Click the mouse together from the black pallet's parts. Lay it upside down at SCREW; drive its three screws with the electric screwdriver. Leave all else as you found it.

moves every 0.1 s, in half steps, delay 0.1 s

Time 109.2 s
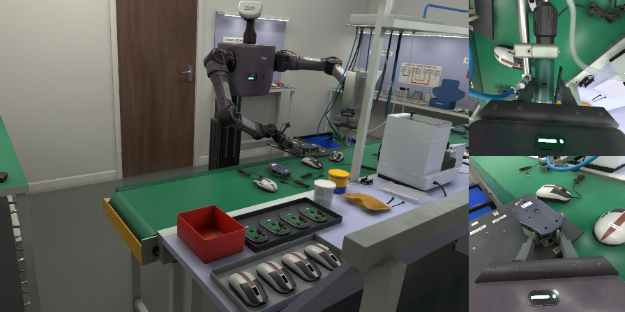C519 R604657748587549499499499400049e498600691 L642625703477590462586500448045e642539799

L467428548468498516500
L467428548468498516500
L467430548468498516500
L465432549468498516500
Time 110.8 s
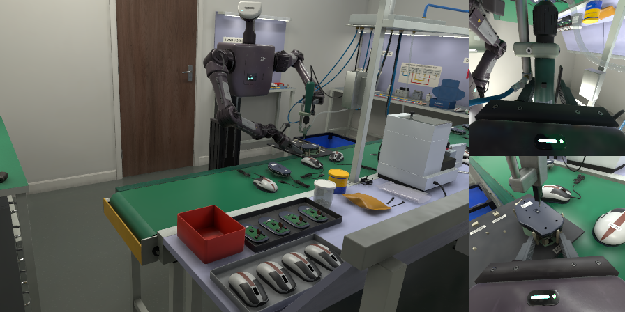C519 R604657748587549499499499400049e498600690 L604586744460502408592494460046e598536865

L497520499
L497512499499500503500
hold
L496498500
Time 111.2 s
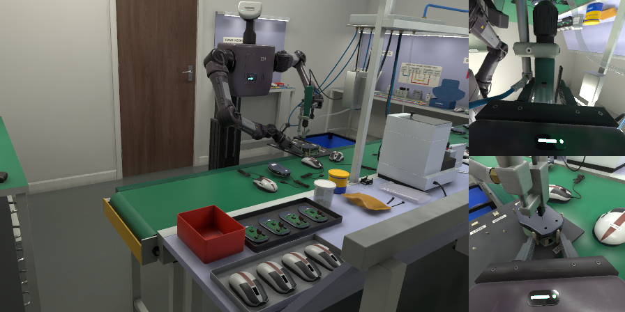C519 R604657748587549499499499400049e498600690 L604591744460500408591494460046e602538863

hold
hold
hold
hold
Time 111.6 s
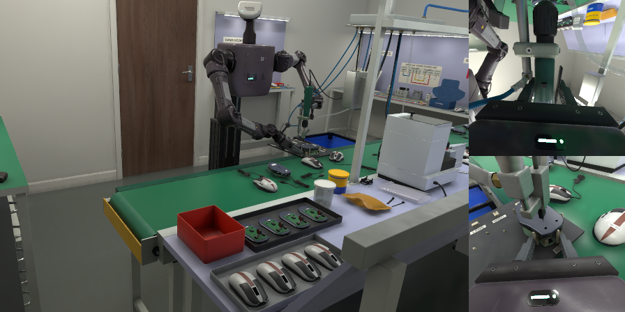C519 R604657748587549499499499400049e498600690 L604591744460500408591494460046e601537863

L497498499
hold
hold
hold
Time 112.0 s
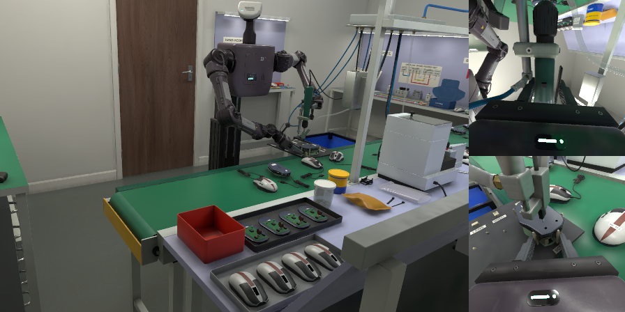C519 R604657748587549499499499400049e498600690 L604592744460500408591494460046e602538863

hold
hold
hold
L496498500
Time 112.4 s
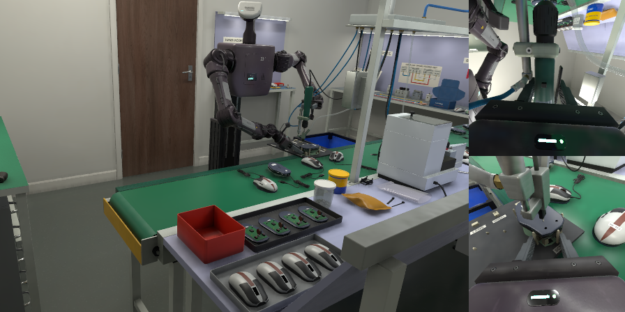C519 R604657748587549499499499400049e498600690 L604592744460500408591494460046e602538863

L497500499
L497500499
L496500498
L496502498
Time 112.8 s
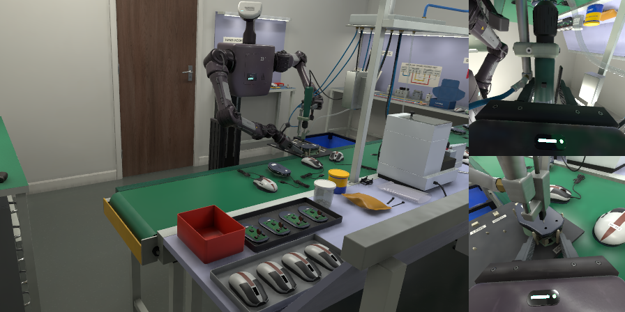C519 R604657748587549499499499400049e498600690 L604592744460500408591494460046e602538863

L497502499
L496502500
L496502500
L497502499
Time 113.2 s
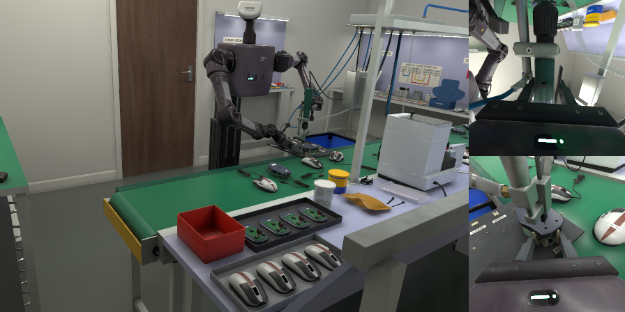C519 R604657748587549499499499400049e498600690 L604594744460500408591494460046e604538862

L497502499
L497502499
L497500499
hold
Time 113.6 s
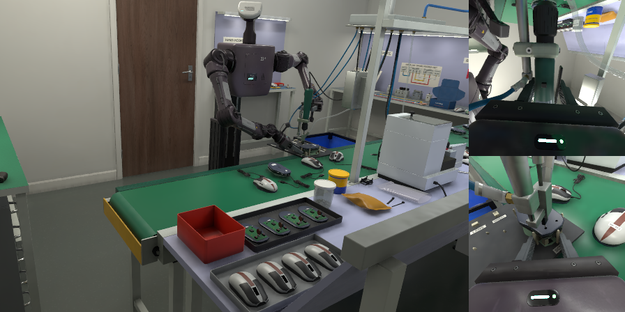C519 R604657748587549499499499400049e498600690 L604595744460500408591494460046e605539861

hold
L496498500
L496500500e511494495
L497502502e515492493
L497504502e513494491
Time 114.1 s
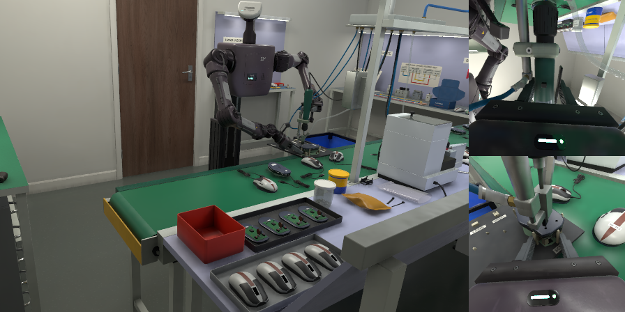C519 R604657748587549499499499400049e498600691 L604596744460500408591494460046e606538861

L497502499e512496490
L497500499e512496492
Le505500497
hold
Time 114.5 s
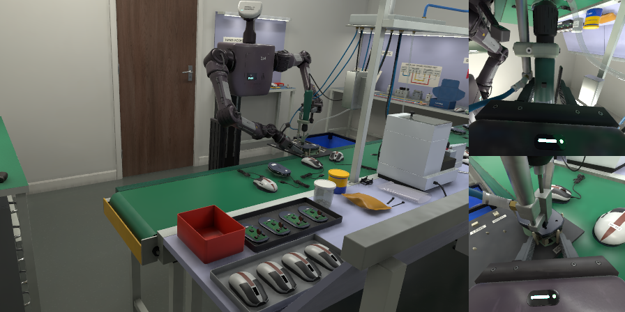C519 R604657748587549499499499400049e498600691 L604597744460500408591494460046e609537859

hold
hold
hold
L496498500498498501490
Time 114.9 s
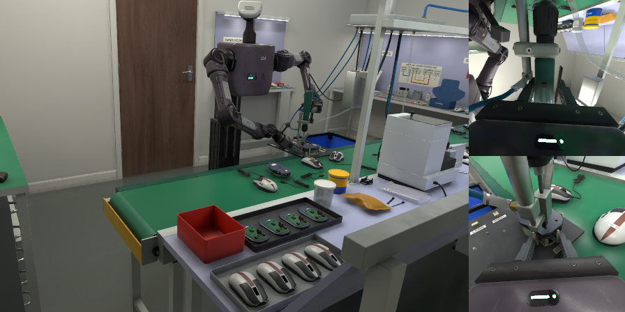C519 R604657748587549499499499400049e498600691 L604597744460500408591494460045e609537859

hold
L498498501500500500500
L498498501
L497498499500500500490
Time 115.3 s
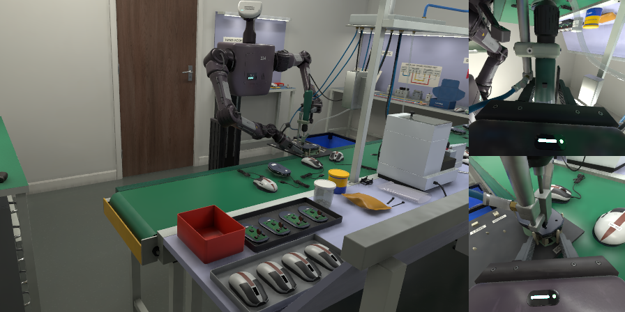C519 R604657748587549499499499400049e498600691 L604597744460500408592494460043e609537859

L497498499500500500490
L496498500499500498490
hold
L498498501
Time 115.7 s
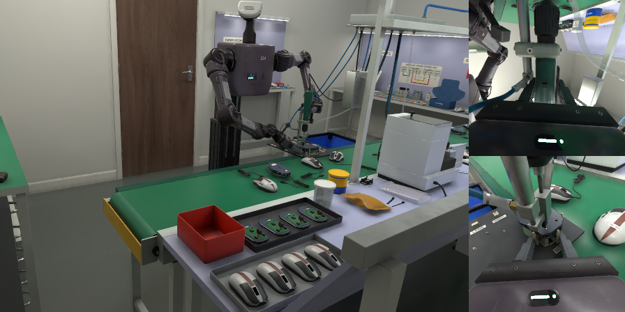C519 R604657748587550499499499400049e498600691 L604597744460500408592494460043e609537859

hold
hold
hold
hold
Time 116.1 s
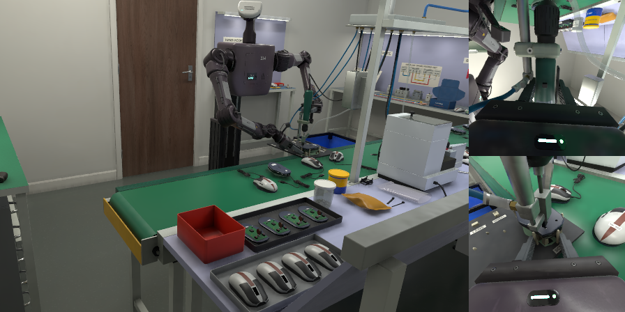C519 R604657748587550499499499400049e498600691 L604597744460500408592494460043e609537859

hold
hold
L497498499500500500507
hold
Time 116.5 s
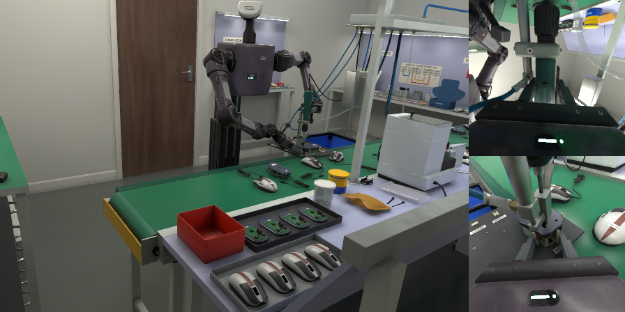C519 R604657748587550499499499400049e498600691 L604597744460500408592494460043e609537859

hold
hold
L497494502
L497490502500500500507e503490498
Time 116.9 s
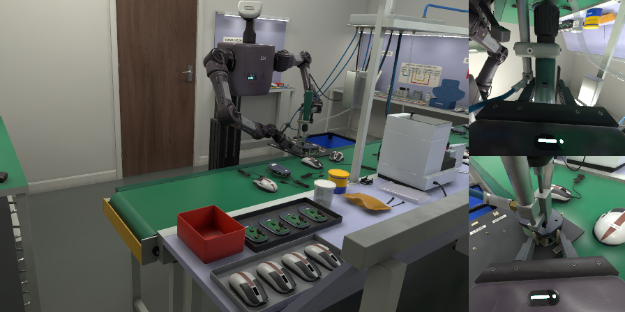C519 R604657748587550499499499400049e498600691 L604597744460500408591494460045e609537859

L497482499
L500480493
L510482482
L516488473
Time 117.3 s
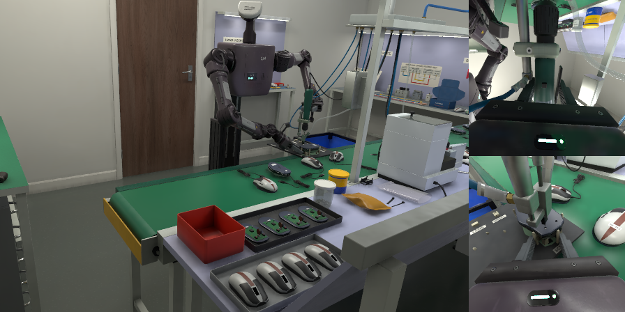C519 R604657748587549499499499400049e498600691 L604595743460500408591494460045e609535859

L514494474
L506500484e521502481
L501502494e516496485
Le512496492
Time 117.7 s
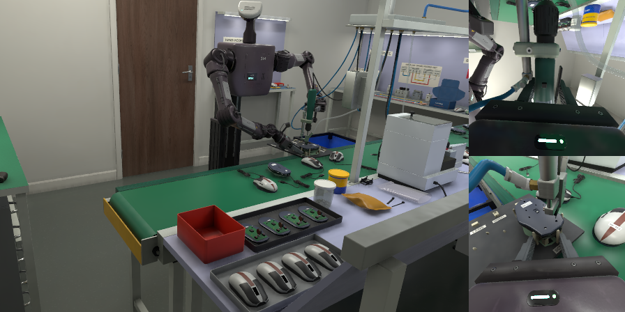C519 R604657748587549499499499400049e498600691 L608594738460500408591494460045e613537856

hold
L496498500
hold
hold
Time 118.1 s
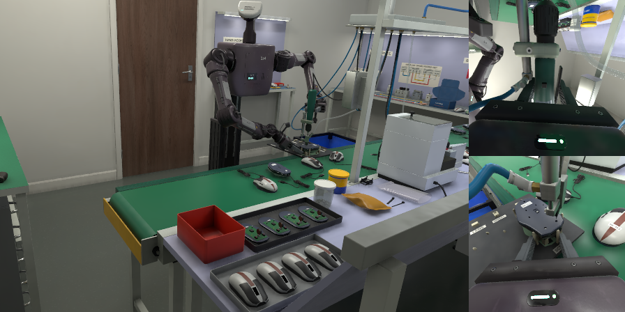C519 R604657748587549499499499400049e498600691 L608595738460500408591494460045e614536855

hold
hold
hold
hold
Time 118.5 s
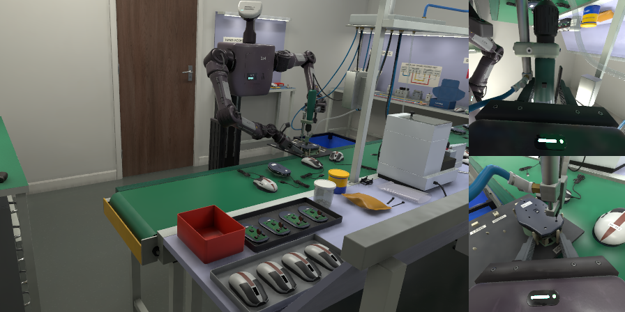C519 R604657748587549499499499400049e498600691 L608595738460500408591494460045e615536854

hold
L496496500
hold
L496498500
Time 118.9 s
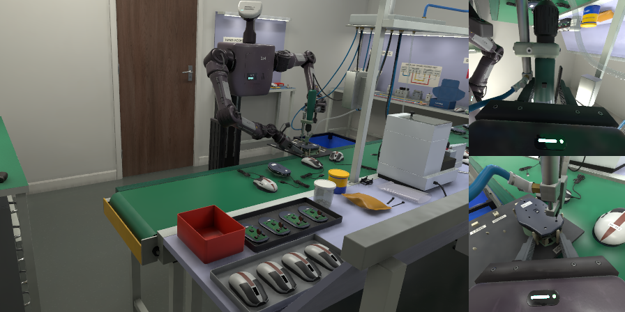C519 R604657748587549499499499400049e498600691 L608595738460500408591494460045e615536854

hold
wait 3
L496496500
L496498500
L496500500
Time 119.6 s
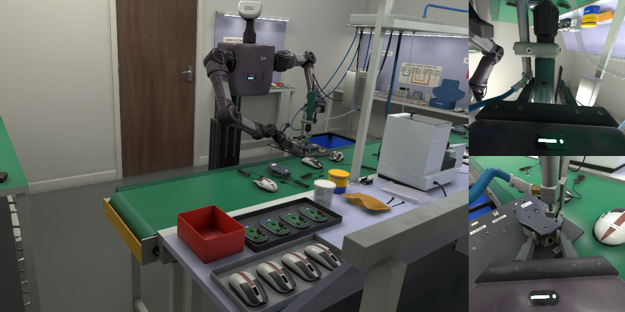C519 R604657748587549499499499400049e498600691 L608596738460500408591494460045e615536854

L496502500
L496502500e513498491
L497502499e511496488
Le506500494
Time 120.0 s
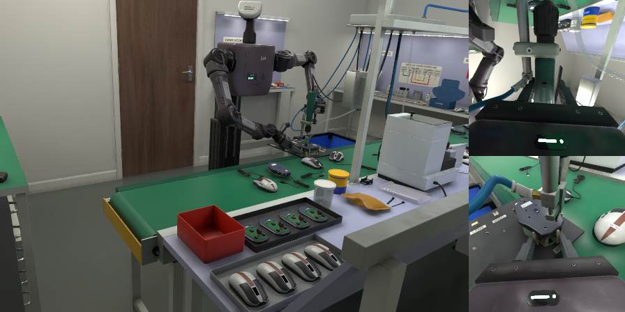C519 R604657748587549499499499400049e498600691 L607597738460500408591494460045e616536853

hold
hold
hold
hold
L496498500500500500490
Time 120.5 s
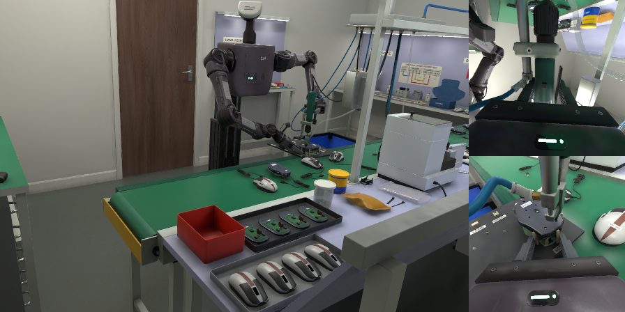C519 R604657748587550499499499400049e498600690 L607597738460500408591494460045e617536853

hold
hold
hold
hold
L498496501498498501490
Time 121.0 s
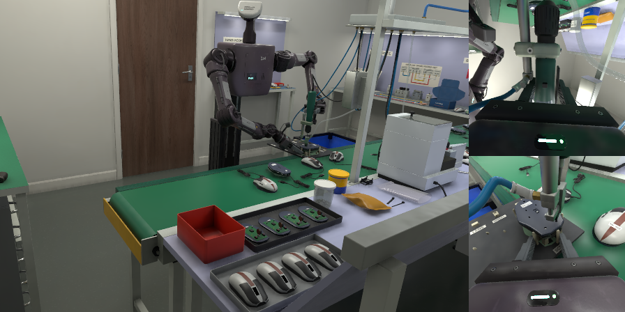C519 R604657748587550499499499400049e498600690 L607597738460500408591494460043e617536853

L497496499498498501490
L497496499500500500490
hold
hold
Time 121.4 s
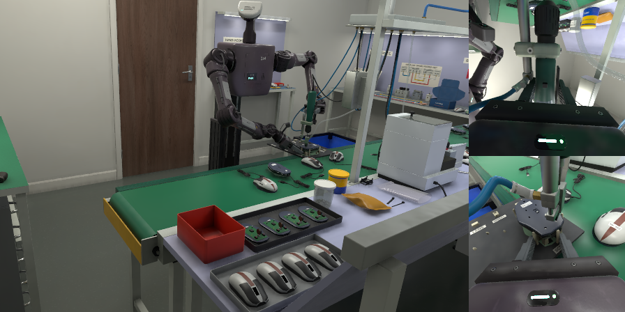C519 R604657748587549499499499400049e498600690 L607597738460500408592495460043e617536853

hold
hold
hold
hold
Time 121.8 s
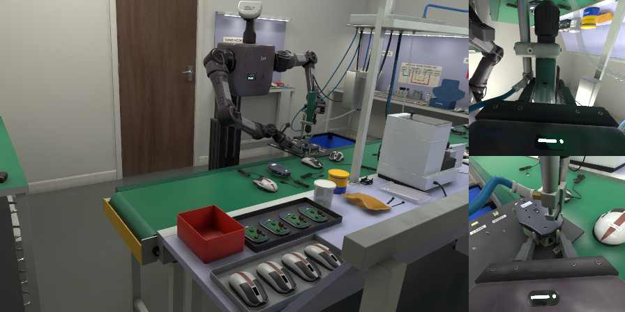C519 R604657748587549499499499400049e498600691 L607597738460500408592495460043e617536853

hold
L496498500
hold
hold
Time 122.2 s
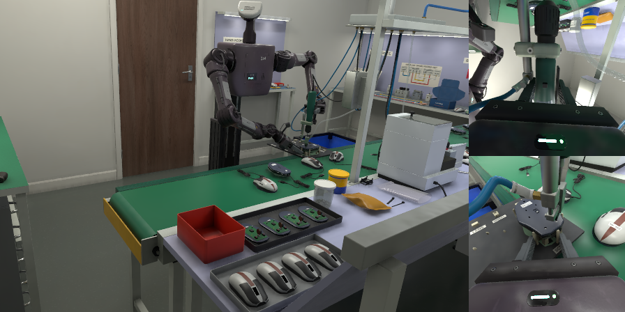C519 R604657748587550499499499400049e498600690 L607597738460500408592494460043e617536853

hold
hold
hold
hold
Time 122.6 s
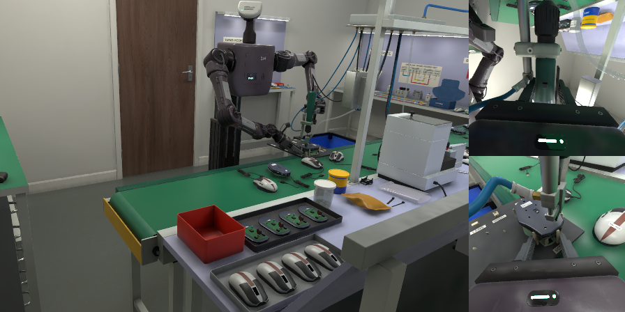C519 R604657748587550499499499400049e498600690 L607597738460500408592494460043e617536853

hold
hold
hold
hold
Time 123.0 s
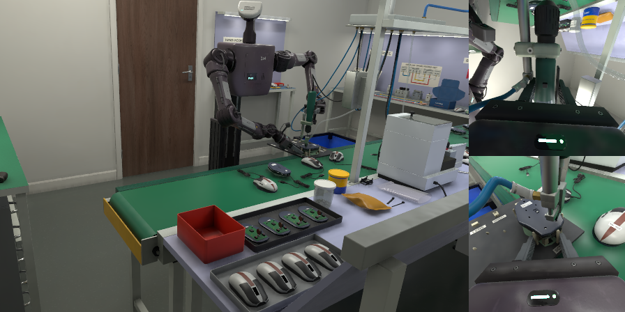C519 R604657748587550499499499400049e498600690 L607597738460500408592494460043e617536853

L497498499498500501507
hold
hold
hold
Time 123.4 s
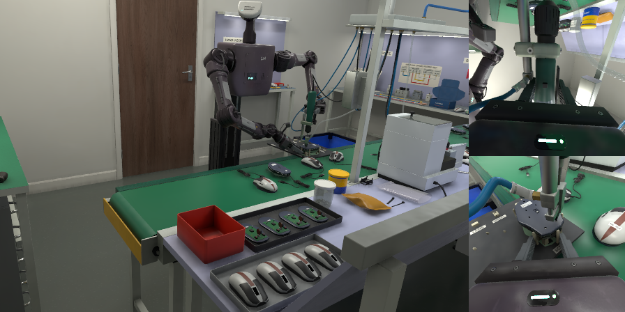C519 R604657748587550499499500400049e498600690 L607597738460500408592494460043e617536853

L496494500
L497490502500500500507
L498484501
L503480505
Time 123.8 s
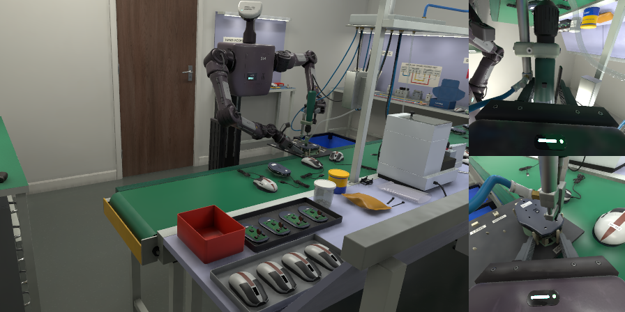C519 R604657748587549499499499400049e498600691 L608596738460500408592494460045e616536853

L515484516
L527488528
L534492535
L538494537
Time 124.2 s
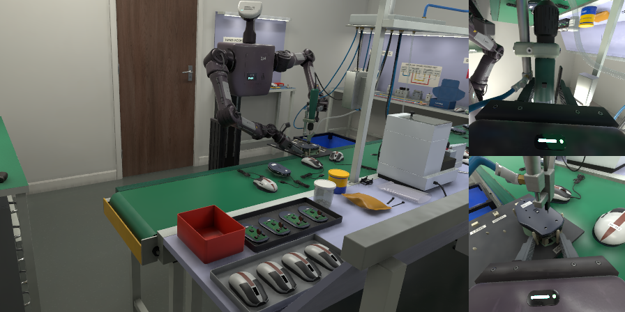C519 R604657748587549499499499400049e498600691 L612594743460500408591494460045e613534856

L540496536
L540496536
L537494535
L533494533
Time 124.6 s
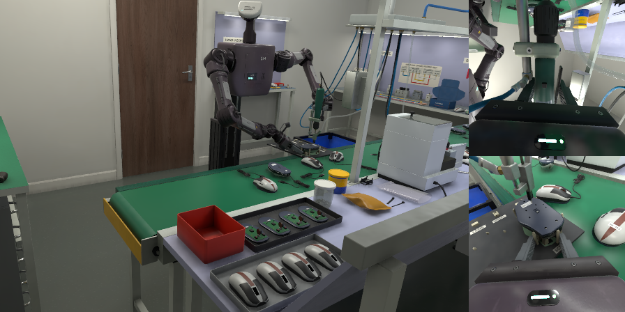C519 R604657748587549499499499400049e498600691 L622594751460500408591494460045e610533858

L521498525
L509502513
L502502503
L497500499
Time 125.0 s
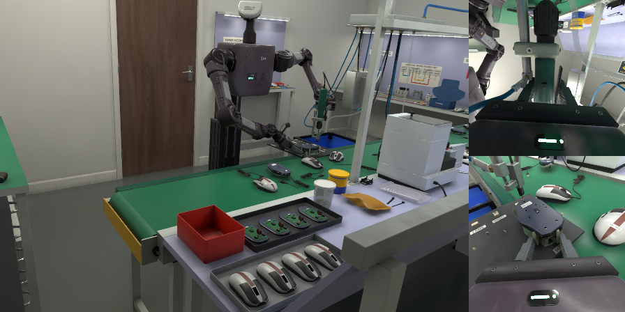C519 R604657748587549499499499400049e498600690 L626595756460501408591494460045e609533858

hold
hold
hold
hold
hold
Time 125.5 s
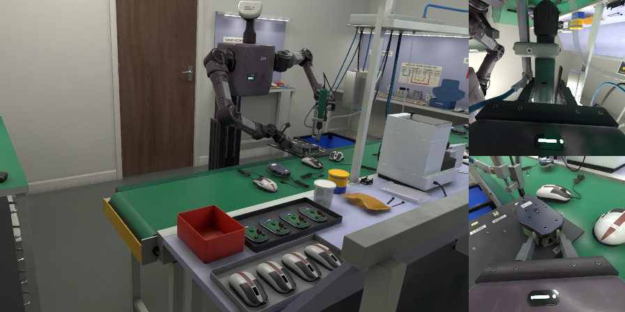C519 R604657748587549499499499400049e498600691 L626595755460501408591494460045e610533858

hold
L496496500
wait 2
L494498502
hold
L496500500
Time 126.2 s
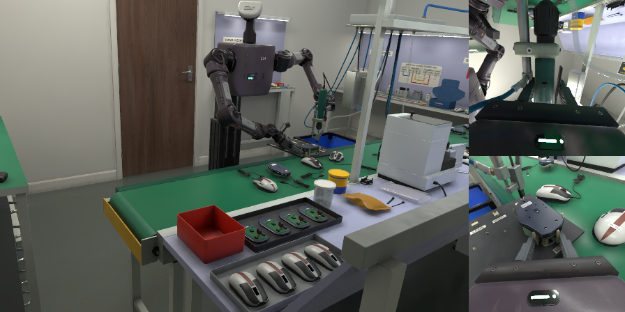C519 R604657748587549499499499400049e498600691 L626596756460501408591494460045e610533858

L496500500
L496502500
L497500499
L498500501
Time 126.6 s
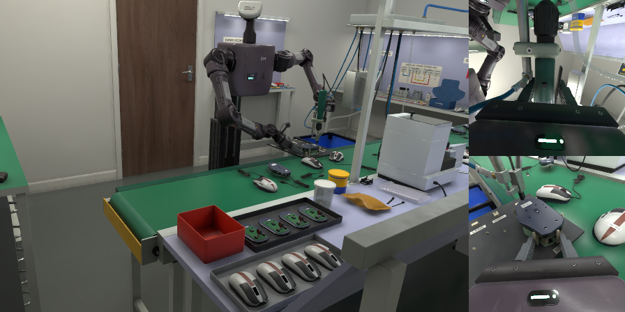C519 R604657748587549499499499400049e498600691 L626597756460501408591494460045e610534858

hold
L496500500
hold
hold
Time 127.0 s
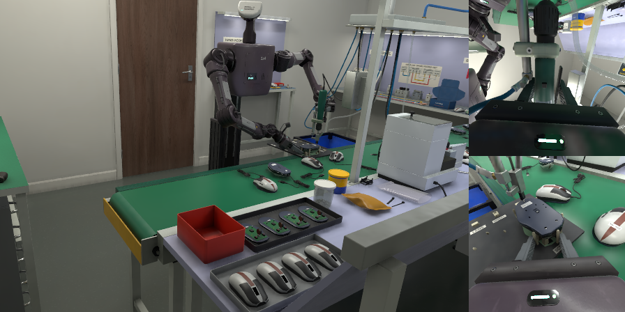C519 R604657748587550499499499400049e498600690 L626597756460500408591494460045e611534857

hold
L498500501498498501490
hold
hold
hold
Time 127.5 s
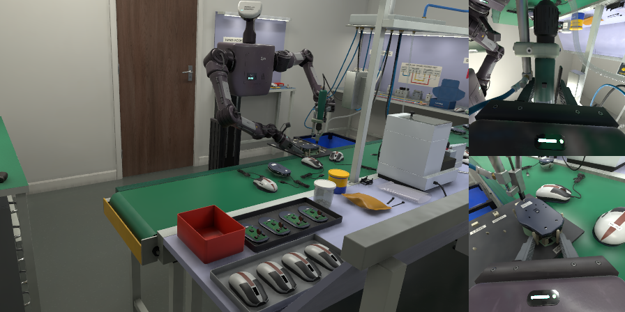C519 R604657748587550499499500400049e498600690 L626597756460500408592494460045e611534857

hold
L496500500500500500490
L497500502500500500490
L497500502498500501490
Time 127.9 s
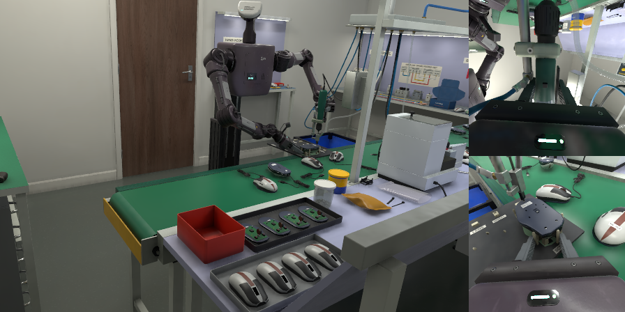C519 R604657748587550499499500400049e498600690 L626597756460500408592494461043e611534857

hold
hold
hold
hold
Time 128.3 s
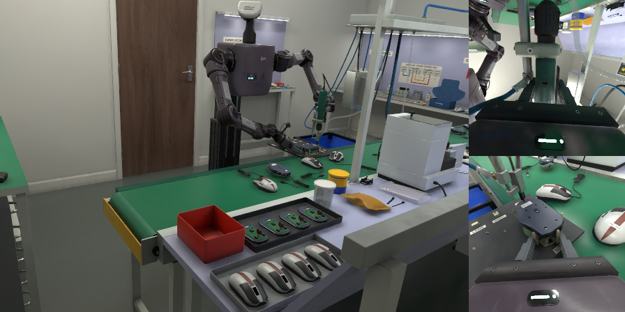C519 R604657748587550499499500400049e498600690 L626597756460500408592494460043e611534857

hold
hold
hold
hold
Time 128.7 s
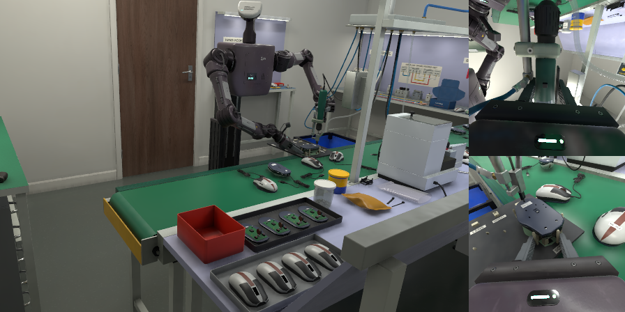C519 R604657748587550499499500400049e498600690 L626597756460500408592494460043e611534857

hold
hold
hold
L496500500500500500507
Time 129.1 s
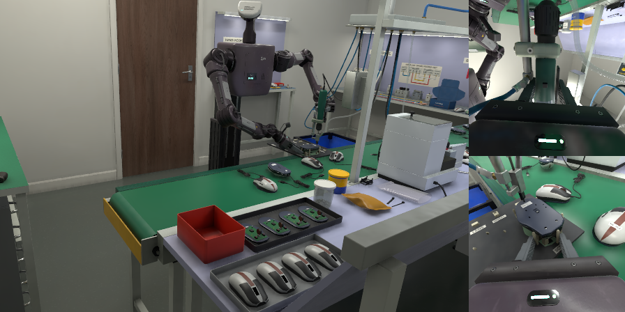C519 R604657748587550499499500400049e498600690 L626597756460500408592494460043e611534857

hold
hold
L498500501
L498498501498500501507
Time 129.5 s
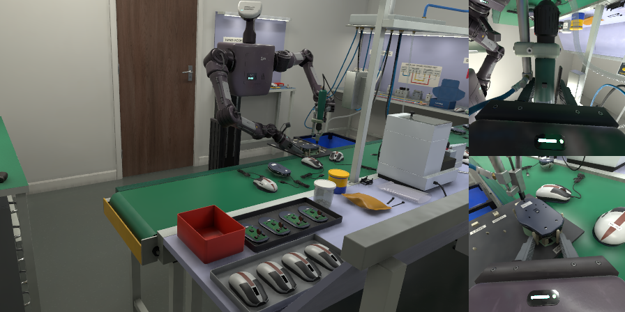C519 R604657748587550499499500400049e498600690 L626597756460500408592494460045e611534857

L497494502
L496488500
L496482500500500500500
L496480500
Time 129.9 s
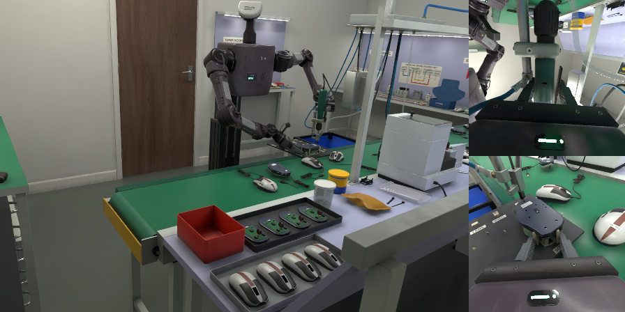C519 R604657748587549499499499400049e498600690 L626596756460500408592494460045e610534858

L497484499
hold
hold
hold
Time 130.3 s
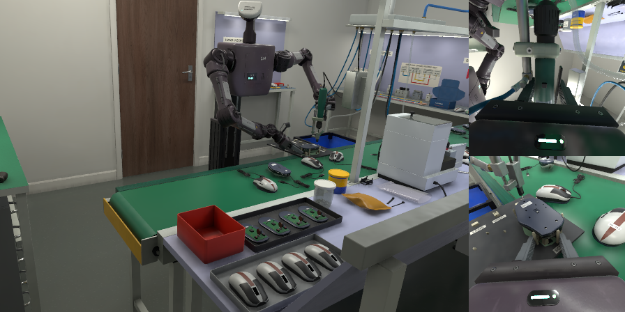C519 R604657748587549499499499400049e498600691 L626594756460500408592494460045e609533858

hold
L496494500
hold
hold
hold
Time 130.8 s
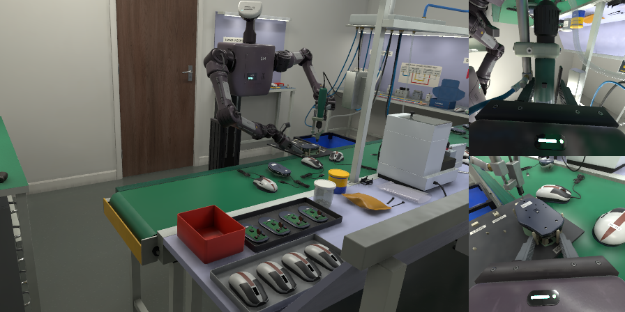C519 R604657748587549499499499400049e498600691 L626594756460500408591494460045e609533858

L497486499
L502478496
L517474486
L538476473500500500500
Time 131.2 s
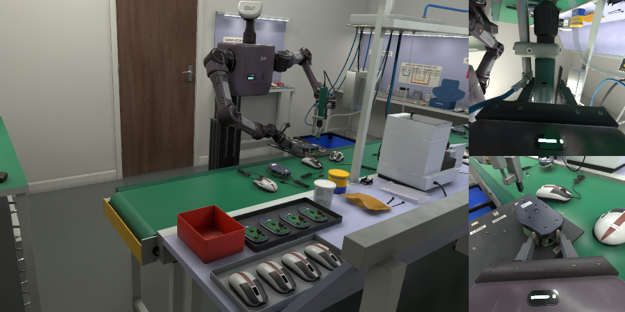C519 R604657748587549499499499400049e498600691 L627592755460500408591494460045e608532859

L557482459
R497500499 L568488451502502499500
L573490448
L572492446
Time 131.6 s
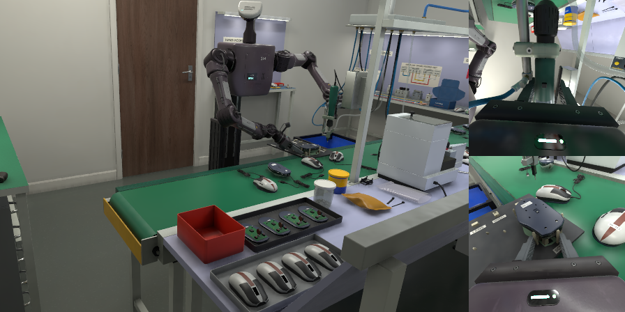C519 R604657748587549499499499400049e498600690 L641589746459501409591494459045e615536854

L570494446502502499500
L566494443503504498500
L554498436507508496500
L541502431510512493500
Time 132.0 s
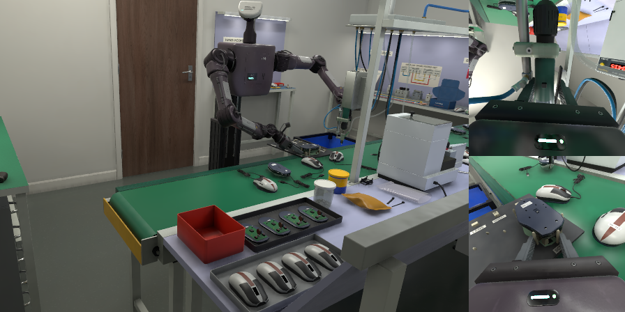C519 R604657748587549499499499400049e498600690 L657589734456503410589494456045e628541840

L532506427513514491500e539512420
L526508426513516491500
L524506427513516491500
L521510429515516490500
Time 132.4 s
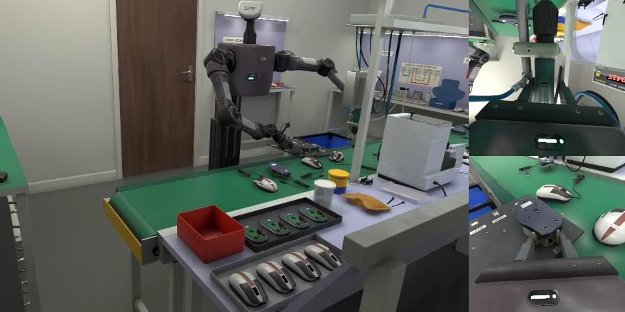C519 R604657748587549499499499400049e498600690 L665592718446515417583493444045e637543822

L503514438519516485500
L480522451524518482500
L464524463527520475500
L455530472530520473500
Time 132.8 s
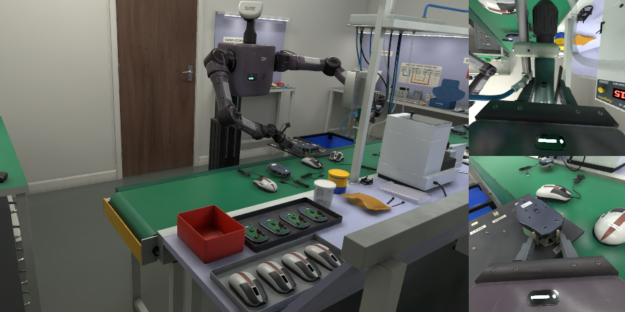C519 R604657748587549499499499400049e498600690 L665597705438535429574494433045e641540804

L458532475529514472500
L460536476528510473500
L461540477529508472500
L463544479530504469500
